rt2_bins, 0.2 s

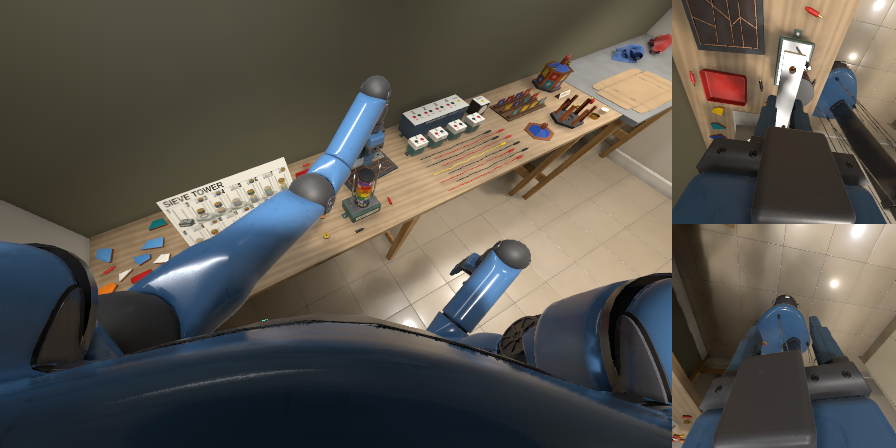R 317 -415 99, 0 0 -100, -65 -76 0, 69. L 663 -68 282, 0 0 -100, -87 -49 0, 23. Base. Camera 97 3 840, 48 2 -88, 5 -100 0

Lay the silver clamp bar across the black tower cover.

0 128 128 128 128 128 128 69 128 128 126 128 128 128 254 128 128 128
